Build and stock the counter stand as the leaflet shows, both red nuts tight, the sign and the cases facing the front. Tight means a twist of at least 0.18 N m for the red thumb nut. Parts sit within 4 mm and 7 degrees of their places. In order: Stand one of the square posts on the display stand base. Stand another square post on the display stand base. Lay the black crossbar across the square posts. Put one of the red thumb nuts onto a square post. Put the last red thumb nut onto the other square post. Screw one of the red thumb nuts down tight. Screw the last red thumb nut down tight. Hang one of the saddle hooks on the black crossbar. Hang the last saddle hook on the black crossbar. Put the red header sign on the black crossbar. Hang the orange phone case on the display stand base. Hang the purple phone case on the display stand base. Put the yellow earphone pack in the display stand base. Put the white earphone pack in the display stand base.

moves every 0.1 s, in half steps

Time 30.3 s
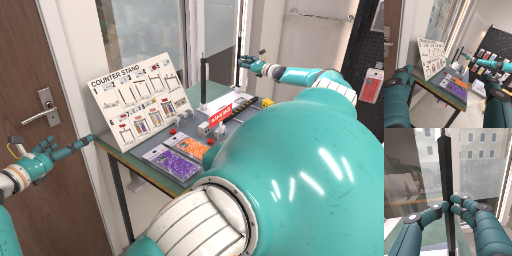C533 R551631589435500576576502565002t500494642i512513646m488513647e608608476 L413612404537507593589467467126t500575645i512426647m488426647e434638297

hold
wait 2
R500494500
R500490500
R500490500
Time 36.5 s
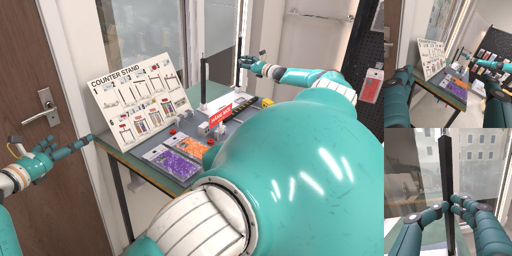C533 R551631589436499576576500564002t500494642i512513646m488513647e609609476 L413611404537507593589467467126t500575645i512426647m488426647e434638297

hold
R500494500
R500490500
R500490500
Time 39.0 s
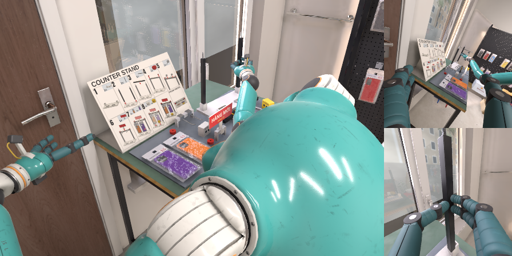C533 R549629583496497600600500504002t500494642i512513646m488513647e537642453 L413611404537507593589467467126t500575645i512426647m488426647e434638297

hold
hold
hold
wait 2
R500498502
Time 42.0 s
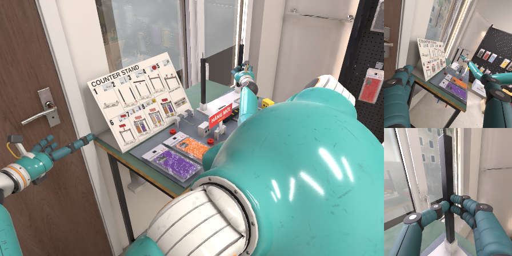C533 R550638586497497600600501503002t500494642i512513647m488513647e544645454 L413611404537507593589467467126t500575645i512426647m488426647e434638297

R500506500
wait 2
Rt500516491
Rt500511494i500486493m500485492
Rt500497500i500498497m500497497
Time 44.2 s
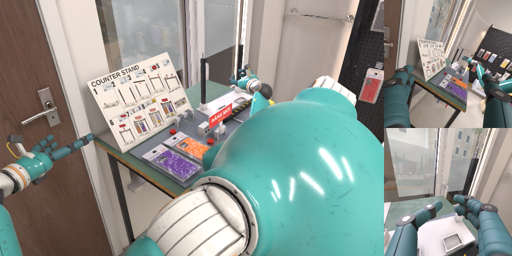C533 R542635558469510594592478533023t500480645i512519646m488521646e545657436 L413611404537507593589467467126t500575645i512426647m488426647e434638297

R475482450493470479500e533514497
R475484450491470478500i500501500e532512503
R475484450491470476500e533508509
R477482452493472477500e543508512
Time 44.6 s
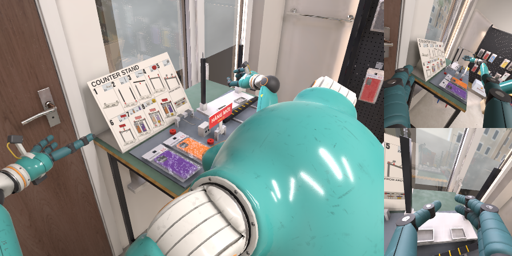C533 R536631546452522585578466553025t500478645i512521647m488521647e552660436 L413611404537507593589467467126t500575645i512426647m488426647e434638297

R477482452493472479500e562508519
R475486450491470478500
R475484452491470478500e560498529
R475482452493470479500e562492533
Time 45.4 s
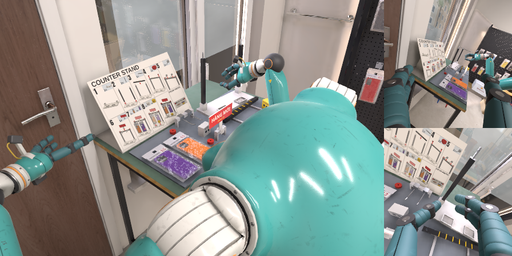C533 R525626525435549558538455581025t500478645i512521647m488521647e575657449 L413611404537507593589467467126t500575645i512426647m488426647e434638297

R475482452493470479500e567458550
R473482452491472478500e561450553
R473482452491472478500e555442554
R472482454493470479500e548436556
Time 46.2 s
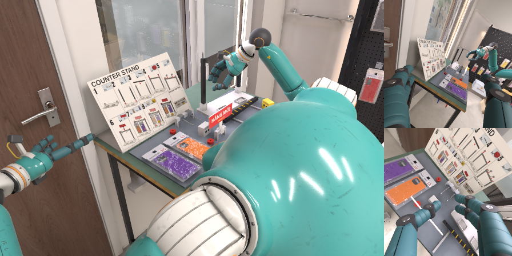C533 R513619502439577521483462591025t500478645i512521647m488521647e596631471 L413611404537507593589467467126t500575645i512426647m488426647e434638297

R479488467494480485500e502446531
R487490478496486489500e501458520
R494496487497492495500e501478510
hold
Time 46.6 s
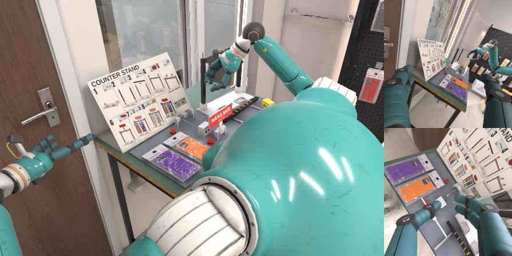C533 R510618497443581513472466590025t500478645i512521647m488521647e596621476 L413611404537507593589467467126t500575645i512426647m488426647e434638297

hold
R500498500
hold
B500499500
B500496500
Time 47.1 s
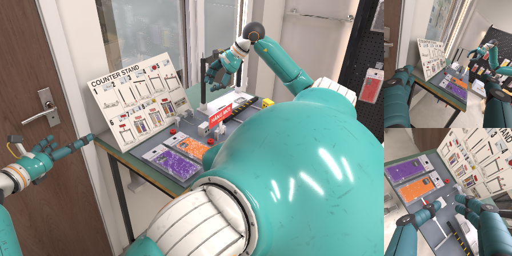C533 R510618497443581513472466590025t500478645i512521647m488521647e596622476 L413611404537507593589467467126t500575645i512426647m488426647e434638297

B501492500
B501489500
B502486500
B502482500
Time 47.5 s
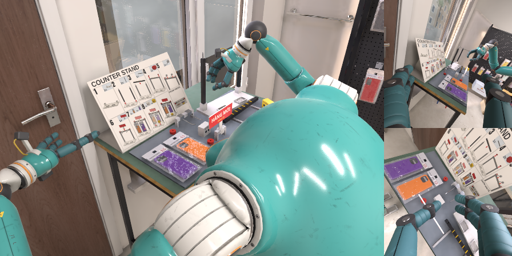C533 R513618501443581513472466590025t500478645i512521647m488521647e599622480 L415611407537507593589467467126t500575645i512426647m488426647e436638301

B502479500
B502476501
B503473501
B503471500
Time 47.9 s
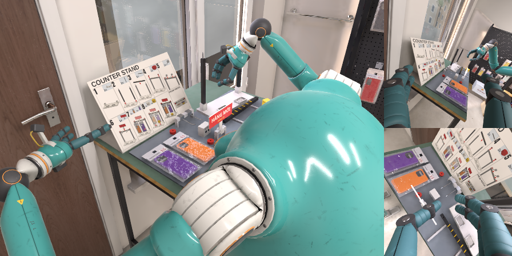C533 R519618509443581513472466590025t500478645i512521647m488521647e604622488 L421611416537507593589467467126t500575645i512426647m488426647e442638309

B503469500
B504467500
B504465500
B504464500
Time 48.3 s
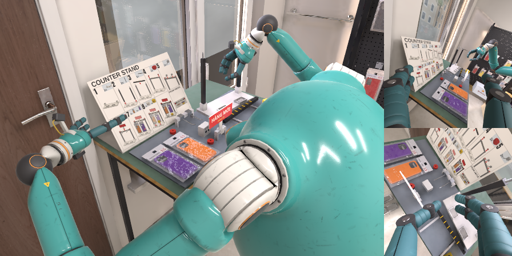C533 R526618519443581513472466590025t500478645i512521647m488521647e613622500 L428611426537507593589467467126t500575645i512426647m488426647e451638321

B504463501
B504462501
B504461501
B504461500
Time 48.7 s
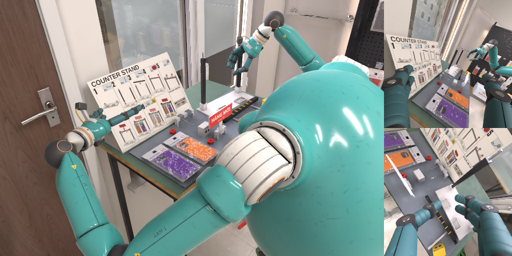C533 R536618535443581513472466590025t500478645i512521647m488521647e622622514 L439611441537507593589467467126t500575645i512426647m488426647e460638334

B504461500
B504462500
B504463501
B504464501
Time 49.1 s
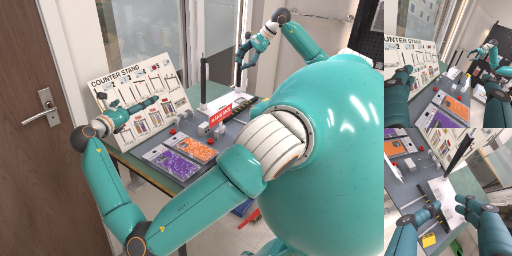C533 R546618549443581513472466590025t500478645i512521647m488521647e631622528 L449611455537507593589467467126t500575645i512426647m488426647e470638348

B504465500
B503467500
B503469500
B503472500
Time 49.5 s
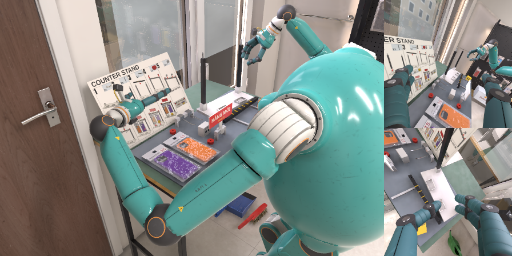C533 R553618559443581513472466590025t500478645i512521647m488521647e640622540 L456611465537507593589467468126t500575645i512426647m488426647e478638360

B503474500
B503477501
B502480501
B502483500
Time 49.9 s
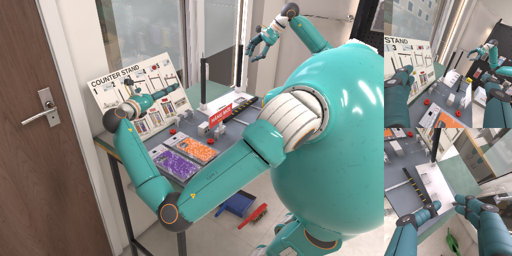C533 R560618569443581513472466590025t500478645i512521647m488521647e645622548 L463611475536507593589467468126t500575645i512426647m488426647e484638368

B501486500
B501490500
B501494500
B500497500
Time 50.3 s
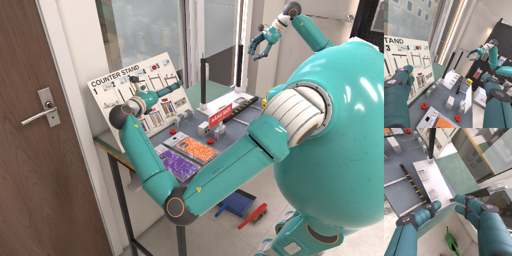C533 R562618573443581513472466590025t500478645i512521647m488521647e648622552 L466611479536507593589467468126t500575645i512426647m488426647e487638372

hold
hold
hold
hold
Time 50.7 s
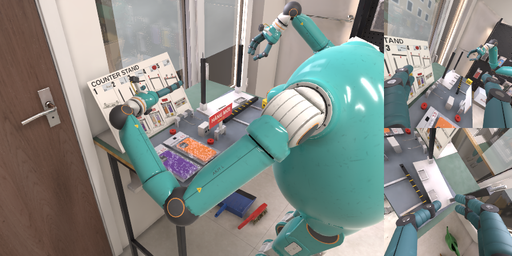C533 R562618573443581513472466590025t500478645i512521647m488521647e648622552 L466611479536507593589467468126t500575645i512426647m488426647e487638372

R494518489499494496500e508490503
R485536476497486490500e512482504
R479556463494480483500
R474566456493476481500
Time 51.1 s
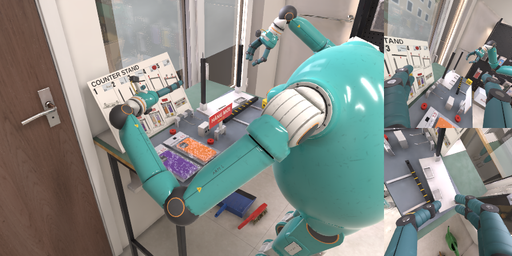C533 R560625568448585506462470587025t500478645i512521647m488521647e649619553 L466611479536507593589468468126t500575645i512426647m488426647e487638372

R471578451491474478500
R469574449493472479500e469504508
R469576449493472479500e466498509
R471574451493474479500
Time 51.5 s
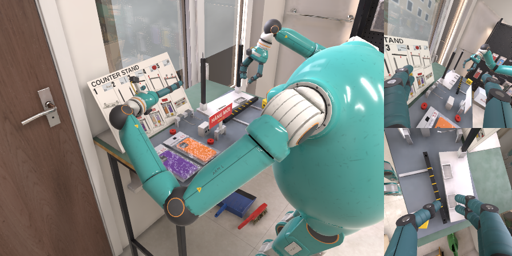C533 R554642557463593492441483579025t500478645i512521647m488521647e642621554 L466611479536507593589467468126t500575645i512426647m488426647e487638372

R474568454493476481500
R476562458494478483500
R480546469496484487500
R489532480497488492500
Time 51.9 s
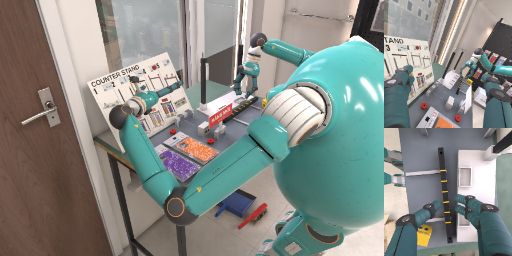C533 R549655548477596483427495569025t500478645i512521647m488521647e632624554 L466611479536507593589467468126t500575645i512426647m488426647e487638372

R496516489499494496500
hold
hold
hold
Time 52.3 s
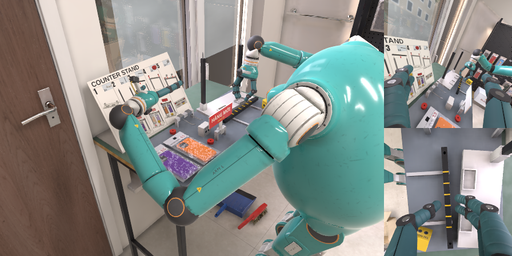C533 R548657546480596482425497567025t500478645i512521647m488521647e631625554 L466611479536507593589467468126t500575645i512426647m488426647e487638372

R497516495
R493534491498500502500
R492544489
R492544489
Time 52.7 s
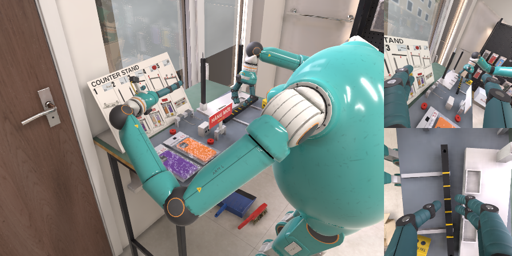C533 R547663544479596481425497567025t500478645i512521647m488521647e631628552 L466611479536507593589467468126t500575645i512426647m488426647e487638372

R493538491
R495530495e497520490
R495524495
R497520495
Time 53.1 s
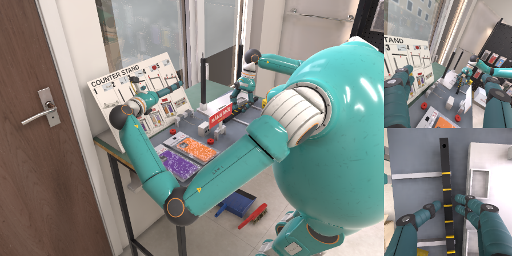C533 R546671543479596481425497567025t500478645i512521647m488521647e631632550 L466611479536507593589467468126t500575645i512426647m488426647e487639372

R496510497500500500500
hold
hold
Rt500504500i500496500m500495500
Rt500505500i500495500m500494500
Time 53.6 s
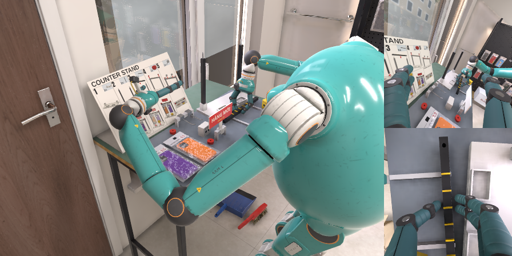C533 R545672543479596480425497567025t500479645i512520647m488520647e630632550 L466611479536507593589467468126t500575645i512426647m488426647e487638372

Rt500505500
Rt500505500i500495500m500494500
Rt500505500i500495500m500494500
Rt500500499i500495500m500494500
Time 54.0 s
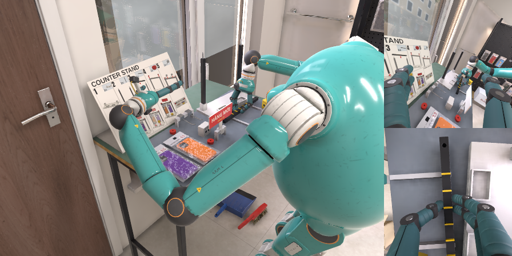C533 R545672543479596480425497567014t500484646i512515647m488514647e630632550 L466611479536507593589467468126t500575645i512426647m488426647e487638372

Rt500501499i500499500m500498499
Rt500511495i500493497m500491496
Rt500522490i500487494m500485493
Rt500528486i500482491m500480490
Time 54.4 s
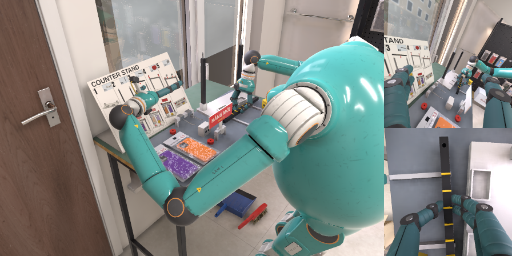C533 R545672543479596480425497567011t500485645i512513646m488513647e630632550 L466611479536507593589467468126t500575645i512426647m488426647e487639372

Ri500482491m500480490
Rt500525487i500481491m500479490
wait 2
R500476500
R500452502
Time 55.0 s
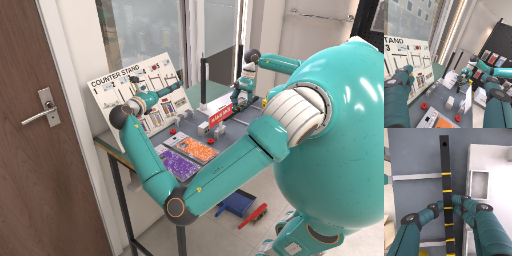C533 R545669543479596480425497567010t500486645i512513646m488513647e630632550 L466611479536507593589467468126t500575645i512426647m488426647e487639372

R495432507
R490422513500502500500e480456523
R485410520500504500500e475440531
R480404523500504500500e475426533
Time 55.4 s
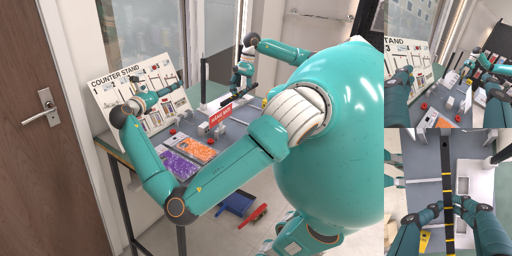C533 R543651546479596481427497568010t500486645i512513646m488513647e626622556 L466611479536507593589467468126t500575645i512426647m488426647e487638372

R480402523498504500500e475418531
R480400523500504500500e478412527
R480402523500504500500e478410523
R480402523500506500500e475418517
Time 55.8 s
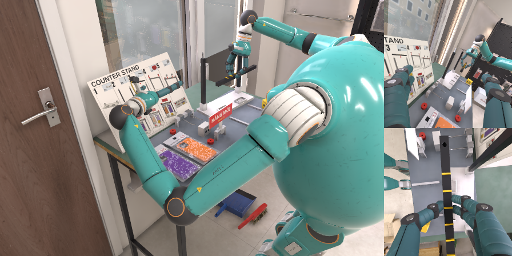C533 R538630551478596482429497570010t500486645i512513646m488513647e621603562 L466611479536507593589467468126t500575645i512426647m488426647e487638372

R480400523500506500500e474420510
R480400523500504500500e473420506
R480400523500504500500e473418502
R480404523500504500500e474420496
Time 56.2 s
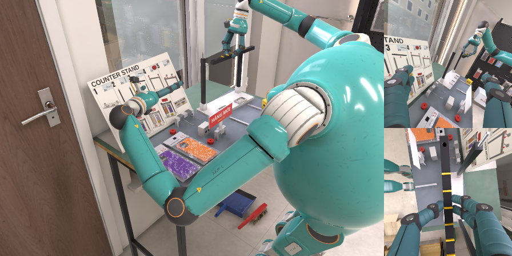C533 R535611556478596482431498573010t500486645i512513646m488513647e615586563 L466611479536507593589467468126t500575645i512426647m488426647e487639372

R476418527500504500500e471430492
R472440528500504500500e469444489
R472480524500502500500e475468492
R479502521e484486496
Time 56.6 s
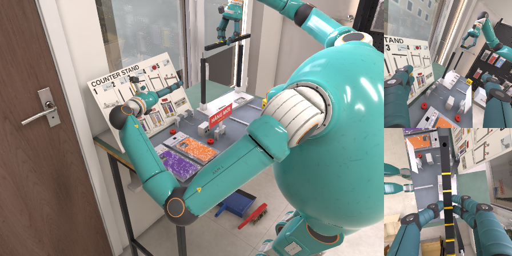C533 R529598562478596482433498574010t500486645i512513646m488513647e609574561 L466611479536507593589467468126t500575645i512426647m488426647e487638372

R488510512
hold
hold
hold
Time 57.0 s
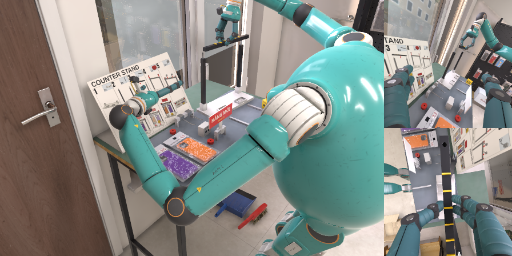C533 R527600563477596483433498574010t500486645i512513646m488513647e608574561 L466611479536507593589467468126t500575645i512426647m488426647e487638372

hold
R497500504
R495500505
R493502507502500500500
R493502507
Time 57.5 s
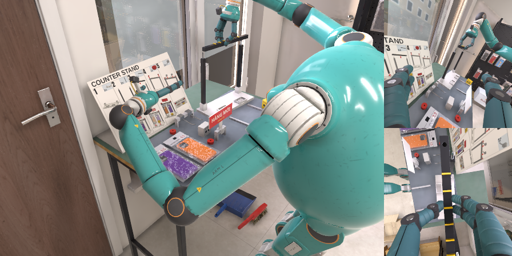C533 R527600565477596483433497574010t500486645i512513646m488513647e607574561 L466611479536507593589467468126t500575645i512426647m488426647e487638372

R493502507
R493502505502500498500
R493502507
R493500507
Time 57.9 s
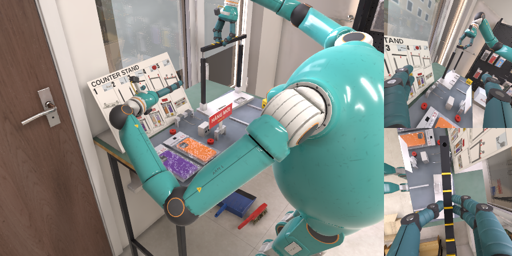C533 R525601566478596484433497574010t500486645i512513646m488513647e605574560 L466611479536507593589467468126t500575645i512426647m488426647e487638372

R493502507
R493502505502500500500
R495504503
R498508502
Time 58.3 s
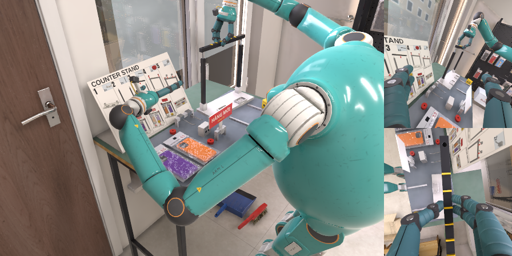C533 R524601567478596485433496574010t500486645i512513646m488513647e604574560 L466611479536507593589467468126t500575645i512426647m488426647e487638372

R500512500
R500512500
R502510500
R502510500
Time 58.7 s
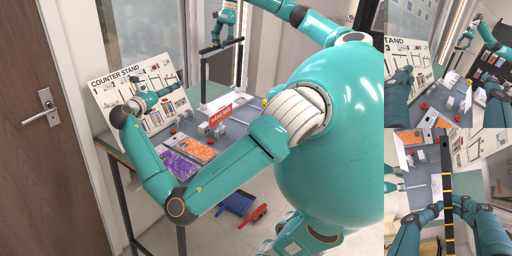C533 R524604567478596485433496574010t500486645i512513646m488513647e604575560 L466611479536507593589467468126t500575645i512426647m488426647e487638372

R500510500
R500512500
R500512500
R500510500
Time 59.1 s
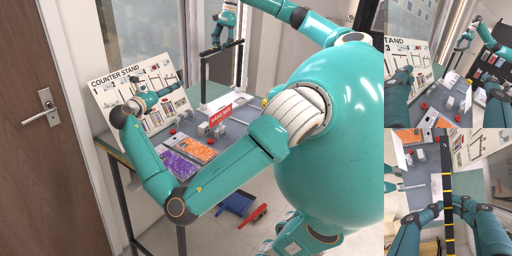C533 R524607567478596485433496574010t500486645i512513646m488513647e605576561 L466611479536507593589467468126t500575645i512426647m488426647e487638372

R500510500
R500510500
R500510500
R500510500
